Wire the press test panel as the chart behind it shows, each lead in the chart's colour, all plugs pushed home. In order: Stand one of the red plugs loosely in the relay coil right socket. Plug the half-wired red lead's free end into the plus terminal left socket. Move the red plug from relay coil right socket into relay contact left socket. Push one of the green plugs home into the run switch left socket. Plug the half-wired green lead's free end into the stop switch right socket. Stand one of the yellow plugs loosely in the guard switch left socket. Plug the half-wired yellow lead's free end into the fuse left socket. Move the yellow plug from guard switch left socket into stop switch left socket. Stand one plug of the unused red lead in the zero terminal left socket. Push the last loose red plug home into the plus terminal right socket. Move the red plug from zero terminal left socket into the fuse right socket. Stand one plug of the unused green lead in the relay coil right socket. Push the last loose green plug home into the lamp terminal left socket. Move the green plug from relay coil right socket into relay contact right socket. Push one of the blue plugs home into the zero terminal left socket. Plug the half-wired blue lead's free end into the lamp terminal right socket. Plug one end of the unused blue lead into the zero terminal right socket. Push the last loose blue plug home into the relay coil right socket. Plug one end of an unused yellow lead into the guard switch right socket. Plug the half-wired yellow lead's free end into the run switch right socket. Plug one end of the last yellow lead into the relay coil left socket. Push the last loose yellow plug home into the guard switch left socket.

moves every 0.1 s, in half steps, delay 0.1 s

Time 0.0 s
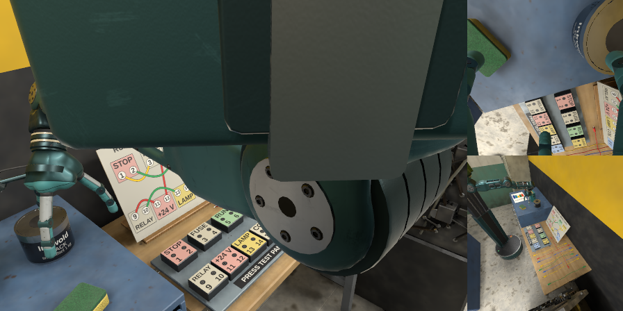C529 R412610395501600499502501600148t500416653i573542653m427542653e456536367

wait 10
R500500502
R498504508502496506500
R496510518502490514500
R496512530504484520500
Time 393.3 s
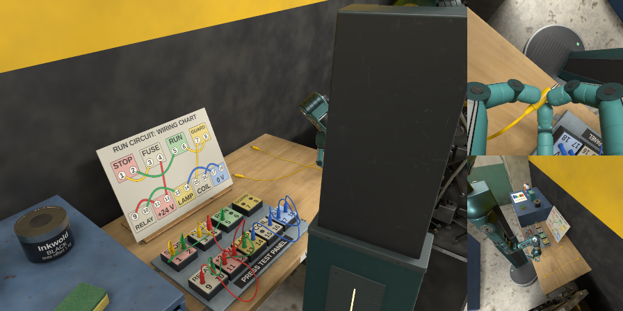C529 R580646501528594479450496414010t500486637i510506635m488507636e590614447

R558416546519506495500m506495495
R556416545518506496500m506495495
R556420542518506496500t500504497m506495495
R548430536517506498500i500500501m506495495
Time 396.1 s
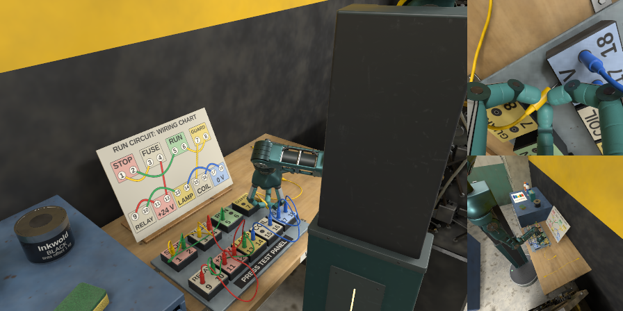C529 R518677488500600500481500402010t500486636i510506636m488507636e577613449

R514486488t500504497i500500499m505495495
R517486488t500503498i498499498m505496496
R516490487t500504498m505496496
R516492487m505497497
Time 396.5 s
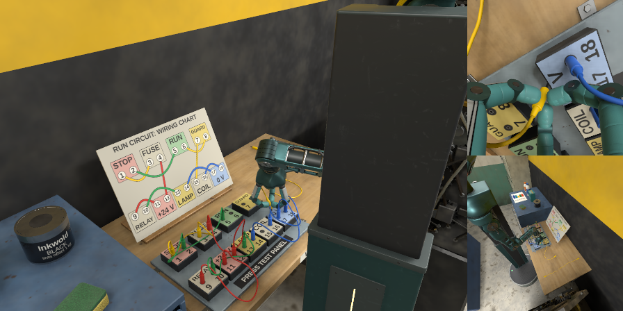C529 R522674485500600500481500402009t500485636i509505634m488507636e581614448

R516496487i499499499
R509498492
R502498497
R498492503t500505497i498499499m507496496
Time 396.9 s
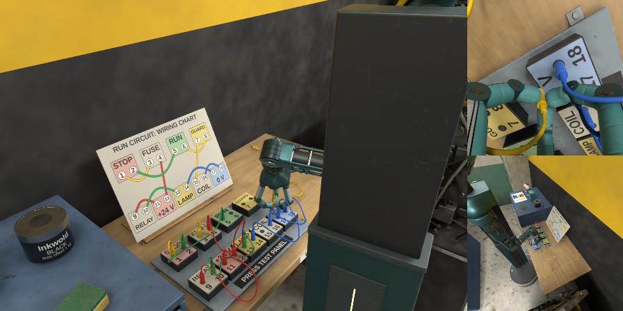C529 R523673484500600500481500402009t500486637i508505634m488507636e583614447

R493482505t500506496i497498498m508496495
R495472503i496498498
R498462503t500506496m508495495
R498450503
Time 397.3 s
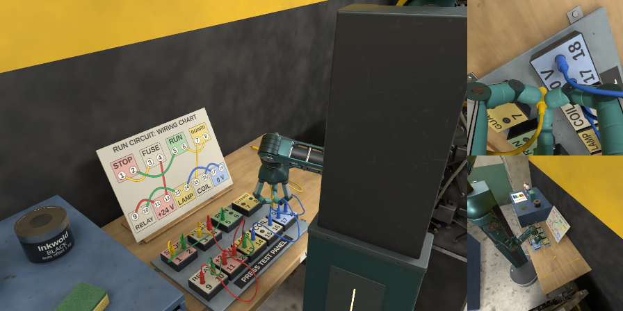C529 R523667485500600500481500402007t500486636i507504633m488507636e582614447

R490444510
R469460529
R449480551
R438494563
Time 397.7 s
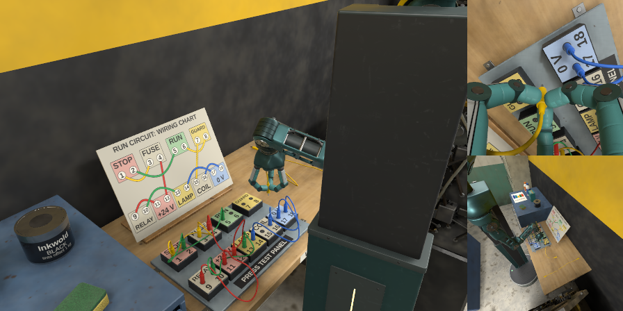C529 R516659491500600500481500402007t500486636i507504633m488507636e574612451

R439502561t500507496i496498498
R457524545i495497497m510495494
R477544525t500508495i494497496m511494493
R491546508t500509495m511493492
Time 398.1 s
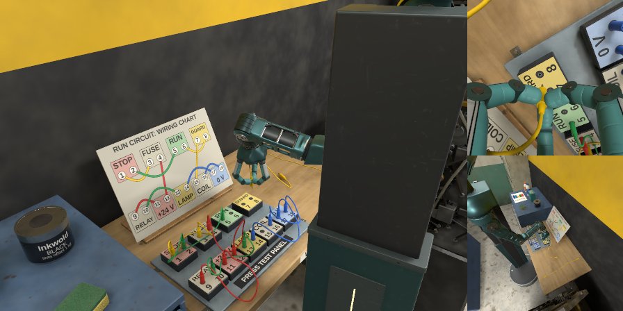C529 R506664501501600499481499402007t500486637i507504634m489507637e563609457

R497536500t500509494
R501522498t500508495i495497497m510494493
Rt500507496i496498498m509495494
hold
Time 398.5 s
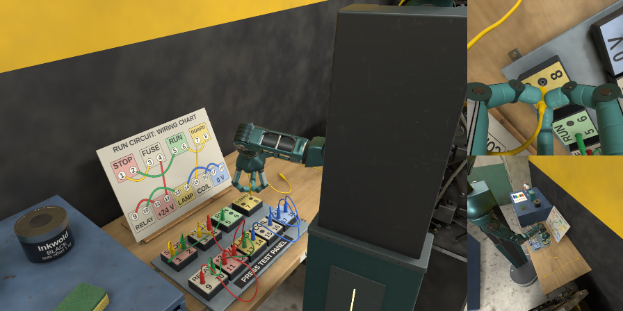C529 R506669501500600500481500402007t500487637i507504634m489507637e563609457

hold
hold
hold
hold
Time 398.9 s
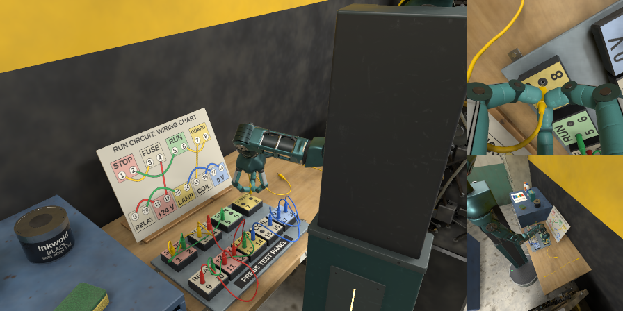C529 R506669501500600500481500402007t500487637i507504634m488507637e563609457

hold
hold
hold
R504502501
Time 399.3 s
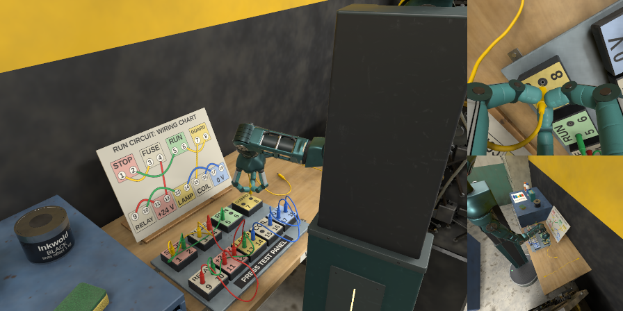C529 R506669501500600500481500402007t500487637i507504634m488507637e563609457

R507504501
R503504500
R498506499
R496508499
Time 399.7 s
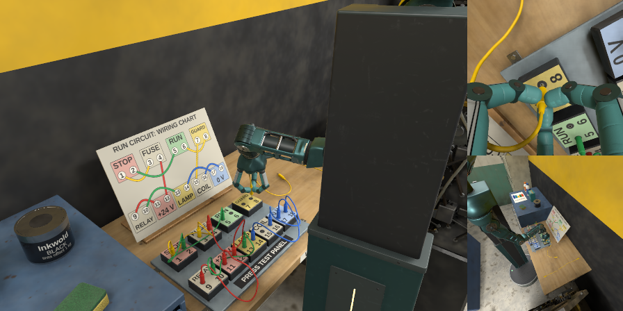C529 R507670501500600500481500402007t500487637i507504634m488507637e563609457

R497508500
R499508502
R500508500
R503508500
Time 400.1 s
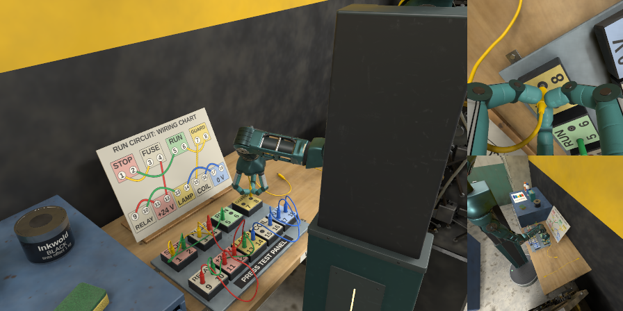C529 R506672501500600500481500402007t500487637i507504634m488507637e563609457

R503510500i496498497
Rt500508495i495497496m510494493
Rt500509494i494497495m511493491
Ri493496495m512493491
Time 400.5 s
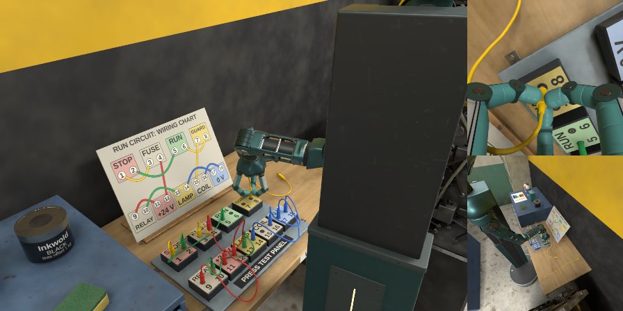C529 R506673501500600500481500402007t500487637i507504634m488507637e563609457

hold
Rt500507496i495497497m509495494
Rt500502499i498499499m503498498
Rt500499500i501500500m499500500
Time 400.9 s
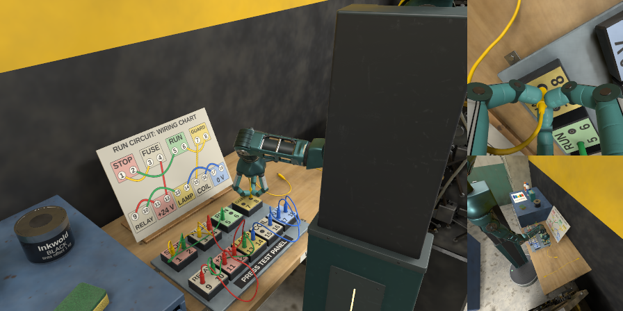C529 R506673501500600500481500402007t500487637i507504634m488507637e563609457

Rt500498500i501501500
Rt500498500i502501500m498501500
Rt500498500i503501500m498501500
Rt500497500i503502500m497502500
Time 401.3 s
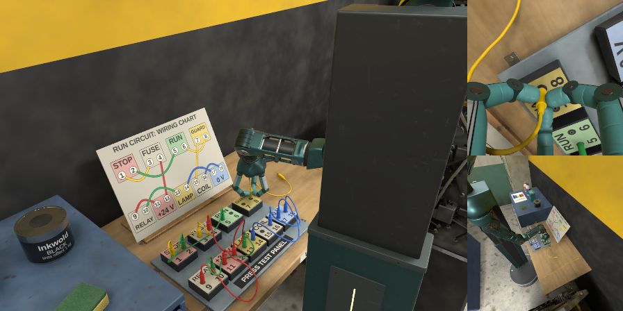C529 R507673501500600500481500402012t500484637i509505634m486508637e563609457

hold
Rt500499499i504502501m499500499
Ri503502502
Ri503502502
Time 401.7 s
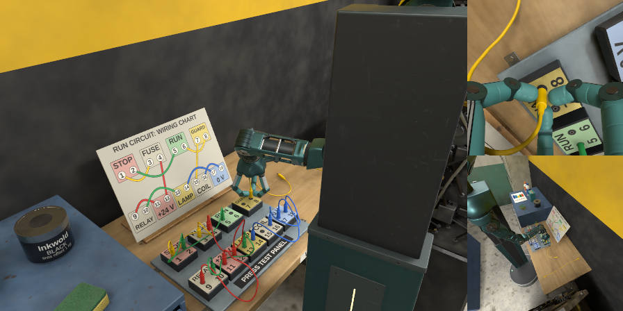C529 R507673501500600500481500402017t500482637i513507635m485509636e563609457

R498496503
R493490505502500501500
R493486505t500501500
R498484503
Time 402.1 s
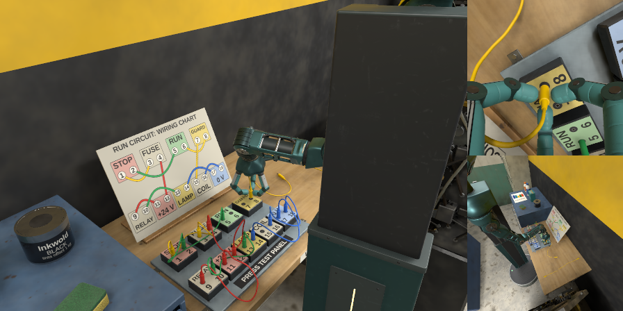C529 R505671502500600501481500402018t500482636i514508636m485509636e562608457

hold
R500496500
hold
R500500500t500505500i496498500m504498500
hold
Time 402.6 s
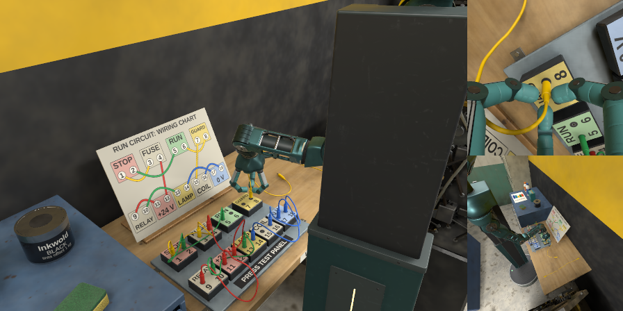C529 R505670502500600501481500402017t500483636i514508636m485509636e562608457

Rt500505500i496498500m504498500
Rt500504500i496498500m504498500
Rt500504500i496498500m504498500
Rt500499500i501500500m504498500
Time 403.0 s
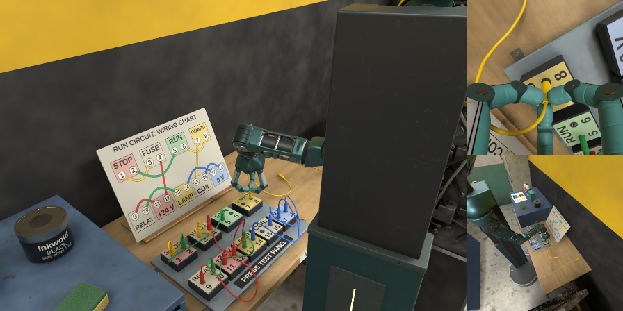C529 R505670502500600501481500402006t500489637i510506636m490506637e562608457

Rt500501499i499500499m501500499
Rt500504497i495497497m504498497
R500504500i495497497
R500510500
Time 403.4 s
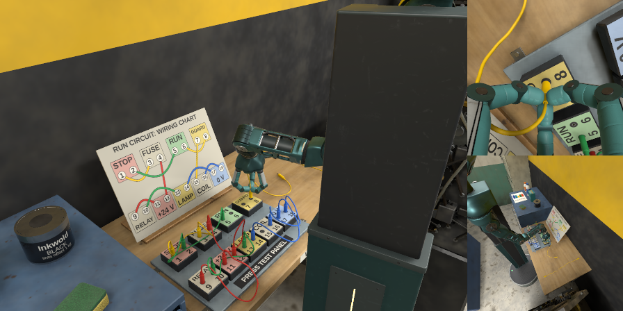C529 R505670502500600501481501402004t500489637i509505636m491505636e562608457

R501516498t500505497i495497497m505497497
R501520498i494497496m505497496
R501522498t500506496i493496496m506496496
R503526500m507496496
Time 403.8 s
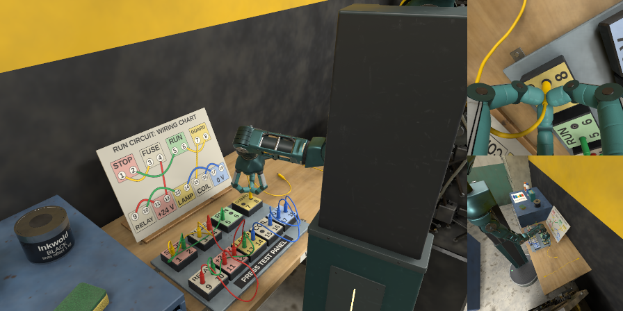C529 R505671502499600501481501402005t500489637i509505635m491505635e562608457

R500522500t500507496i492495496
Rt500508495i491495495m508495495
hold
Ri490494495m509495495
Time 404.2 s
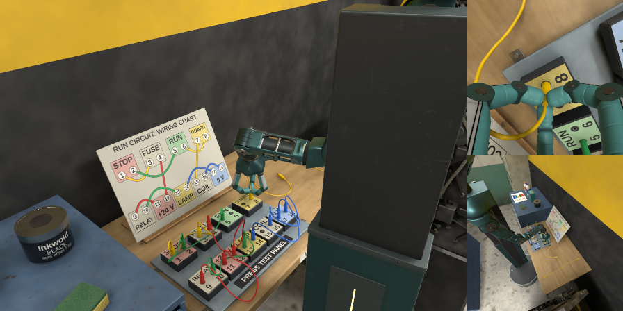C529 R505672502499600501481501402005t500489636i509505634m491505634e562608457

Rt500509494i489494494m510494494
R500514500t500505497i494497497m505497497
R500504500500500500500t500500501i499500500m501500500
R500496500t500499500i501500500m499500500
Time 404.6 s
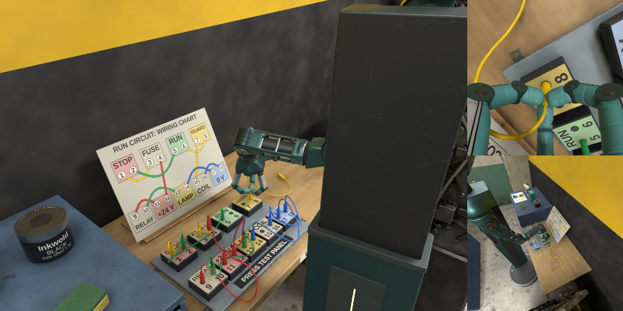C529 R505672502499600501481501402005t500489637i509505634m491505634e562608457

R500492500t500498500i502501500m498501500
R500478500t500497500i502501500m498501500
R501456498t500497500i503501500m497502500
R503442500498510509500t500491500i508505501m492505501
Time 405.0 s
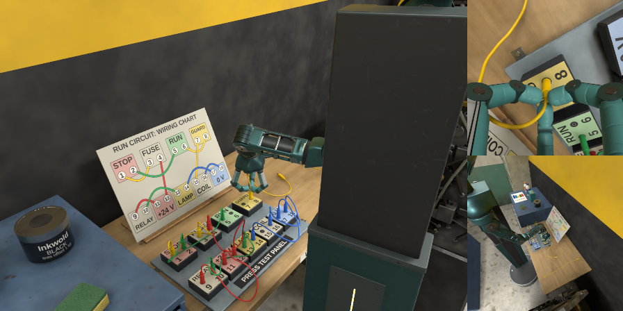C529 R505667502499600501481501402010t500486637i511507634m489506634e563609457

R502436501492526519500t500488500i510506501m490506501
R503440505488542528500t500496500i504502502m496502502
R508448506483554535500
R516458512481558536500m501499501
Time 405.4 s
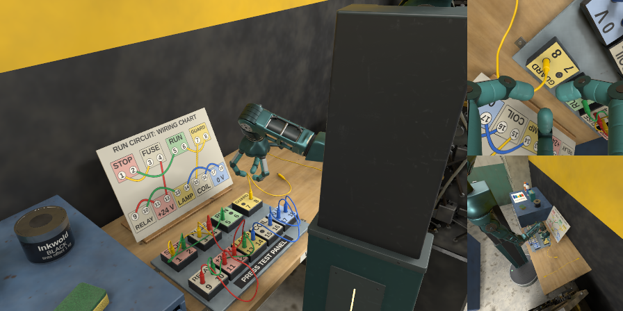C529 R506654502478598496454486412025t500479637i518511636m482510636e567610458

R524466521481562536500
R529482528483564535500
R532500533482562532500
R534514535484564530500
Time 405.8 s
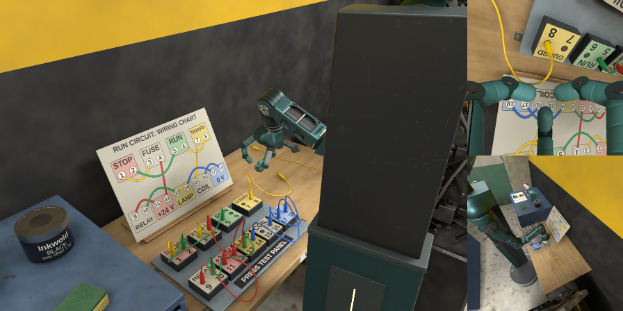C529 R511649508452588501427460445024t500480637i517510637m482510637e574612458

R532518533484564530500
R531520532482566529500
R531522532482566526500
R529522531480566525500
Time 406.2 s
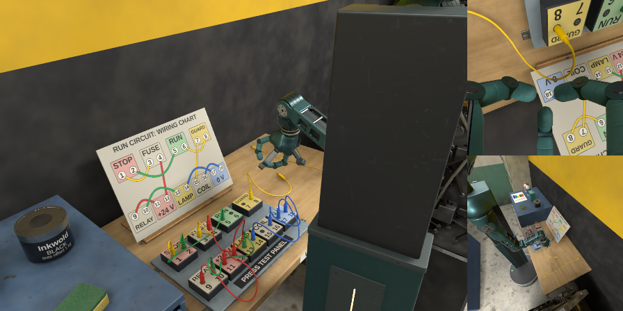C529 R517653516438577517422438491024t500480637i517510637m482510637e581613456

R529522531479568524500
R528522532480568522500
R528522532478566521500
R528522532477566520500
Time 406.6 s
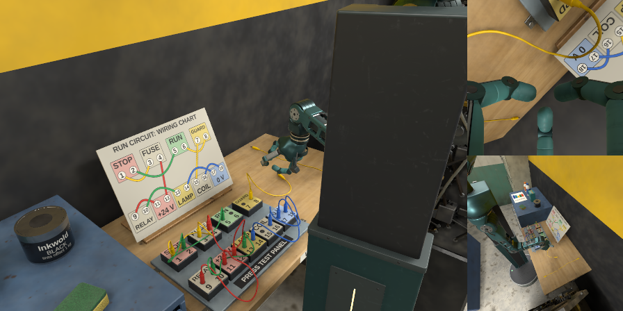C529 R523658523439570537442429539024t500480637i517510637m482510637e585614455

R528522532477568520500
R526522531475568519500
R528520532472566519500
R527520534471566518500
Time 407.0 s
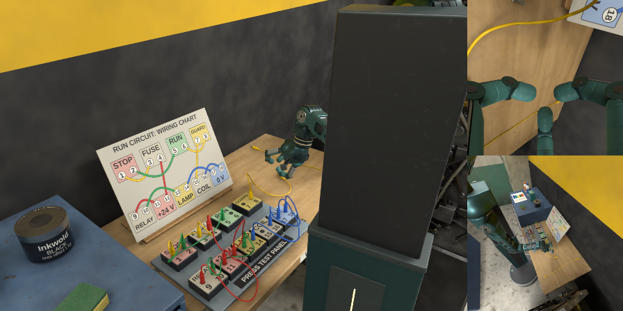C529 R530662531452571552481434573024t500480637i517510637m482510637e585613456

R527522534469564516500
R527522534469564516500
R528522535466564517500
R528522535464562517500
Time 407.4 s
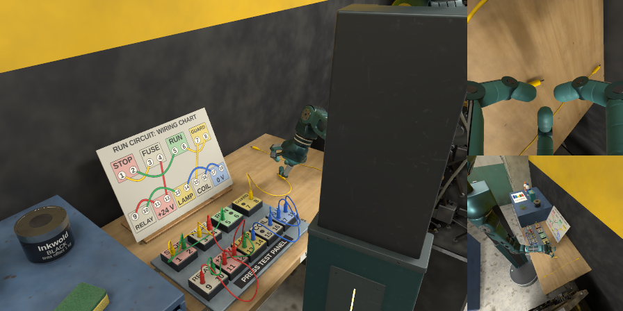C529 R536668539469579553528455585024t500480637i517510637m482510637e584612462

R528520535464560517500
R522514527472546513500
R510506513486522504500
R502502501497504500500
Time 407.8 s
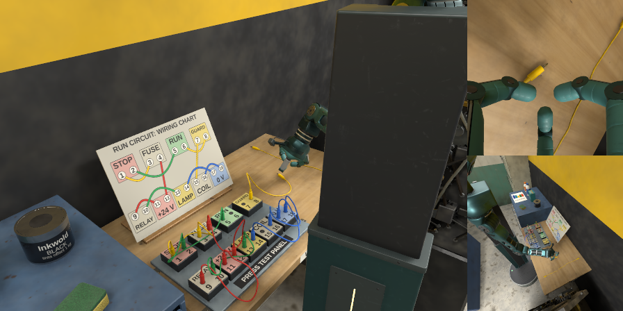C529 R541671544478587544559476577024t500480637i517510637m482510637e583610470

R500500497
hold
hold
R491518508500498500500
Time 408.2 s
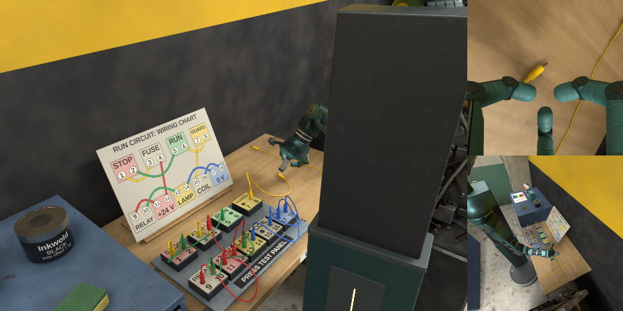C529 R541671544478587544558475577024t500480637i517510637m482510637e583610470

R482538516500496500500
R478548521502494501500
R481552518503494500500
R488546511
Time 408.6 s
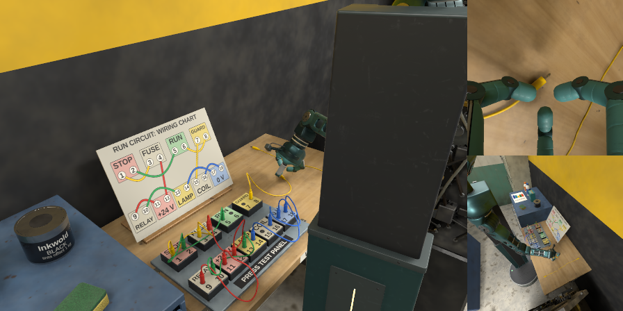C529 R536681548476587544555475579024t500480637i517510637m482510637e580607477

R498534503
R500520500
R501512498
hold
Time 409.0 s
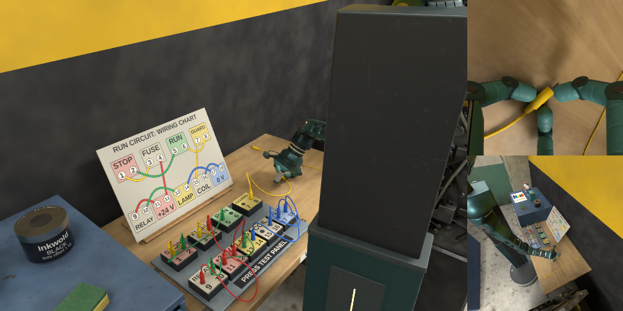C529 R536686548476586545555474579024t500480636i517510637m482510637e579606479

hold
Rt500502500i497499500m502499500
Rt500504500i496497500m504498500
Rt500504500m504498500
Rt500504500i496498500m504498500
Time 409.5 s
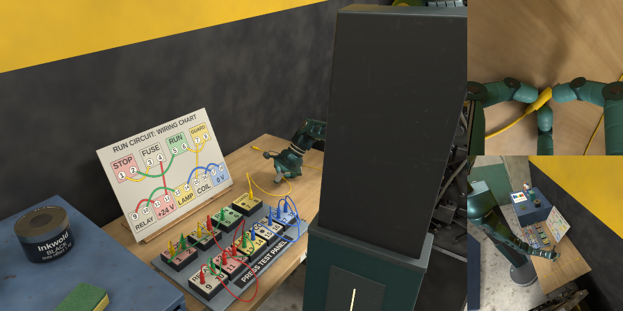C529 R536686548476586544555474579016t500484636i514508637m485508636e579606479

R500502500t500500499i498499499m502499499
Rt500502498i496498497m504498497
Ri496498497
R501496498i496498498
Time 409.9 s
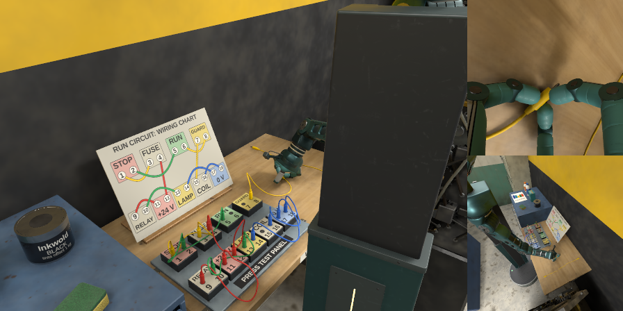C529 R536686548476586544555474579012t500485635i511506634m488507635e579606480

R501488498t500503499m504498498
R500478500t500502499m503498499
R500470500t500503499m503498498
R500464500m504498497
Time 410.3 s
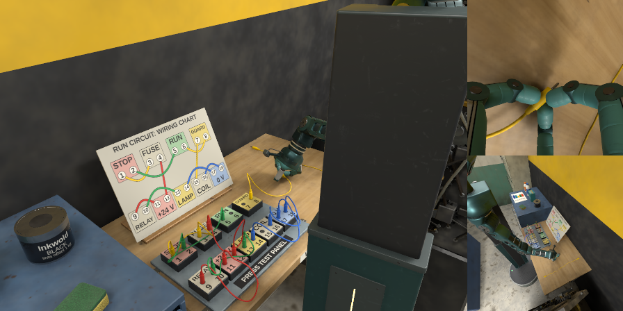C529 R536682548476586544555474579010t500485636i509505634m488507636e580607477

R500464500t500502499i501500501m502499498
R500478500i500500501m503498498
Ri499500500
Rt500503498m504498497
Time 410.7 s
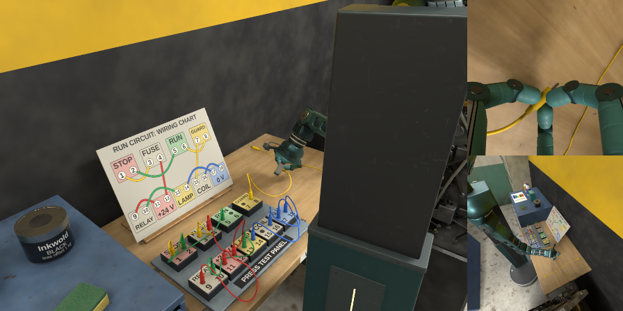C529 R536677548476587544555474579010t500485636i509505634m488507636e581608476

Rt500504498i498499499m505497497
R498496499500498500500i497498499m506497497
R489474494504490498500t500505497i496498498m507496496
R480448487507482495500i498499499
R471426479509474495500m506497496
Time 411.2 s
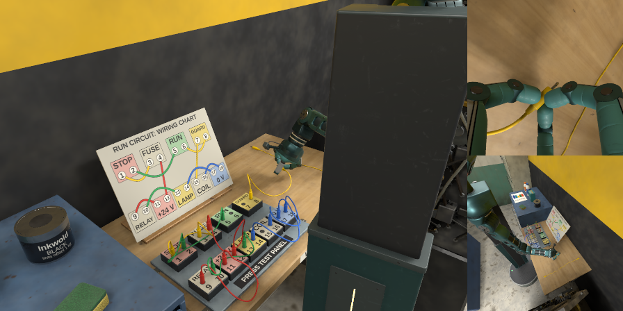C529 R535675548475586545552473581008t500485636i507504633m488507636e580608475

R462418470513468493500t500504497i502501501m505497496
R451422461517460491500i502501502
R445432457522456492500m504497497
R440446450526452493500m504497497
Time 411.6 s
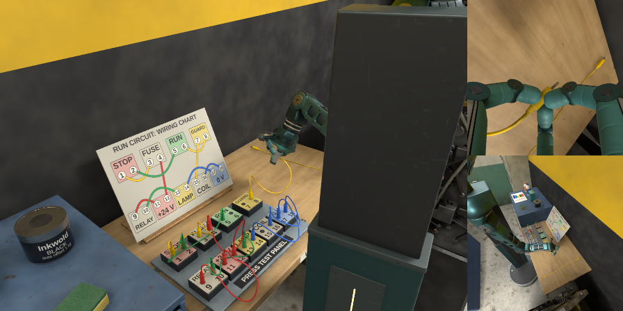C529 R525656540467582547526460588008t500485636i507504633m488507636e578610470

R437454447529450492500t500503498m504497497
R438462446529450492500m504497497
R444472445527450491500i501501501m504497497
R451480449528450487500m503497497
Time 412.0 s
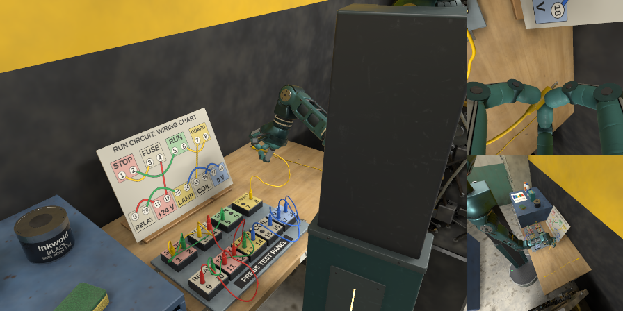C529 R513647530455575549495443582008t500485636i508504634m488507637e576611465

R457484451530452485500m503497497
R460488451530452485500
R461490449528452484500m504497497
R464492446526452483500i499500500m504497496
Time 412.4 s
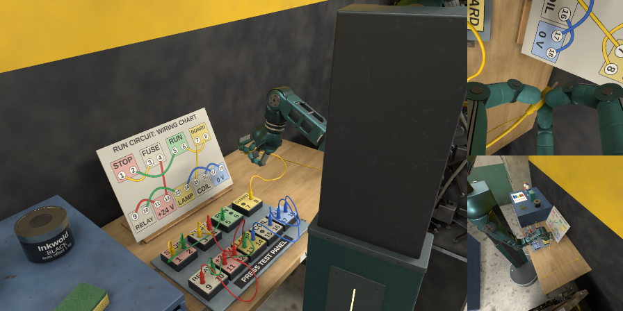C529 R502643517444569546457428555009t500485636i508505634m488507636e574611459

R468494447526452483500t500504497m505496496
R473498450526452480500t500503498i501501501m503497497
R479498453526454477500i500500501m504497497
R482500452524454476500t500504498i499500500m504497497
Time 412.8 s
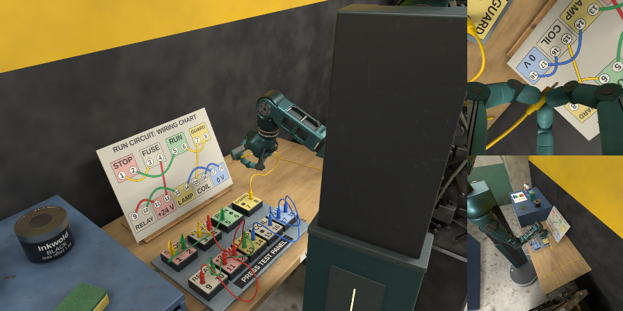C529 R495642505438569538433429520009t500485636i509505634m488507636e572612455

R484502452524454476500t500504497i498499499m505496496
R489504453524454476500t500503498i500501500m503497497
R493504451524454476500m504497497
R496506453523452475500m503497497
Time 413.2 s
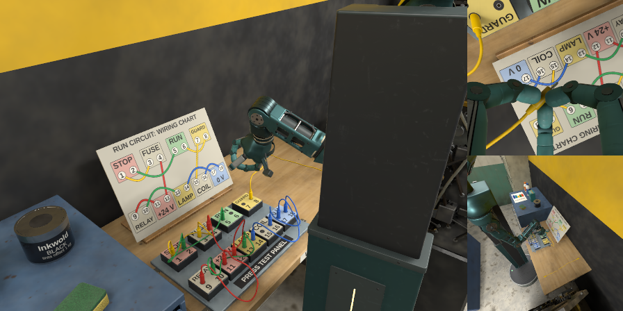C529 R492643495440574530420443481009t500485636i508505634m488507636e571612451

R500510459520452472500i500500501m504497497
R503510464515452471500m503497497
R502510468512452472500m503497497
R504512472512452472500m503497497
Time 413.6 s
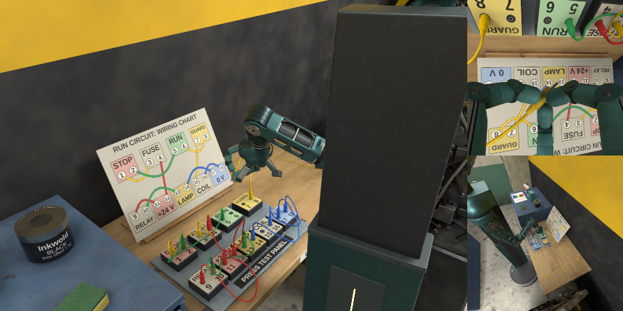C529 R493644486445581521423462449009t500485636i509505635m488507636e571612449

R508512473514452470500
R510512472514452470500i500501500m503498498
R510514472512452469500t500502498m503498498
R511514473512452469500
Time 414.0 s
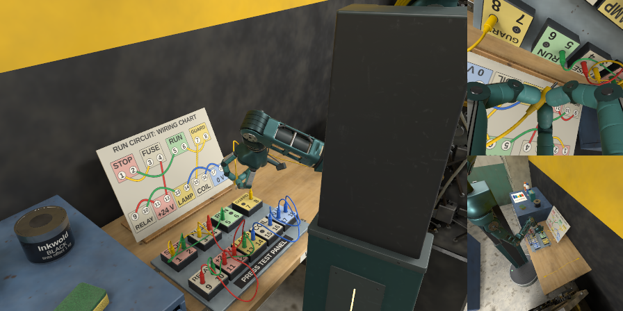C529 R495648479461591511445487418009t500485636i509505635m488507636e569612448

R510512475511454473500
R507508485506472482500t500503498i499500499m504497497
Ri498500499m504497497
Rt500504498m504497497
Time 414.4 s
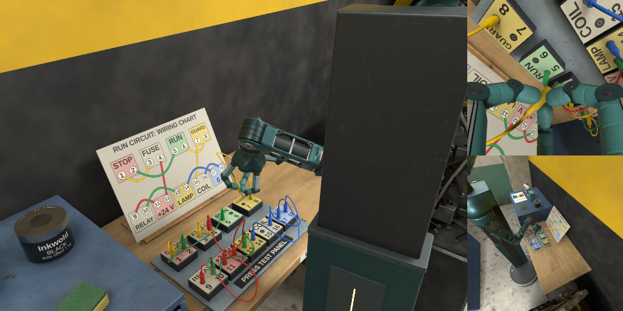C529 R497650475475596509467500406009t500485636i509505634m488507636e569612446

R500500500m505497497
hold
Ri499500500
Rt500503498i500501501m504497497
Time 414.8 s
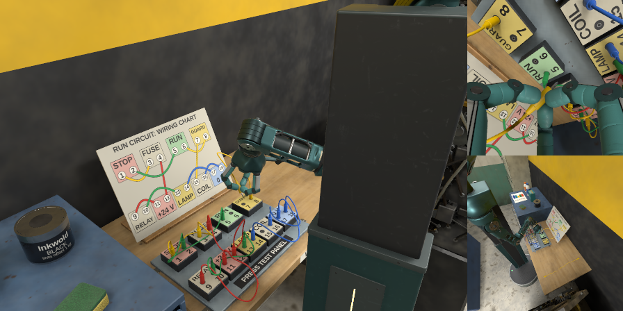C529 R497650475474596509467500406009t500486636i508505634m488507637e569612446

R501508498500498497500i501501501m503497497
R505526494497494490500t500502498i501501501m503498497
R507544488495490483500m502498498
R508558483493488477500i501501501m503498498
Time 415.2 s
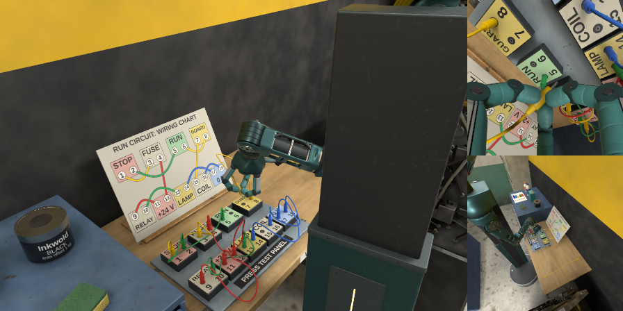C529 R498654474479598507470500405009t500485636i508505634m488507636e568611446

R508566483493486474500t500503498i500501500m504497497
R507570488493488477500t500504498i498500500m505497497
R506568492494490482500i497499498m505496496
R507556495497494490500t500505497i496499498m506496495
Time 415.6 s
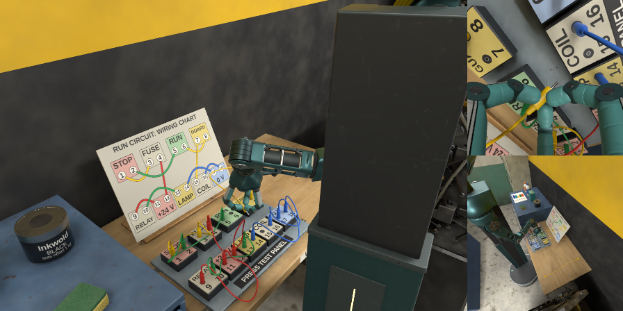C529 R500669471497600501479500402009t500485636i509505635m488507636e563610447

R507540495i497499499
R508518493t500504498i500501501m504497497
R510502490t500503498i502502502m503497497
R512490489t500502498i503502502m502498498
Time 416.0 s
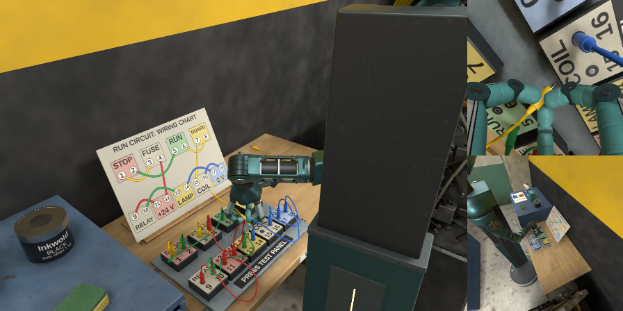C529 R502676469500600500481500402008t500486636i507504634m488507636e564610446

R514486488t500504498i500500499m505497497
R516488487
R516492487i498499499
R517494485t500504497
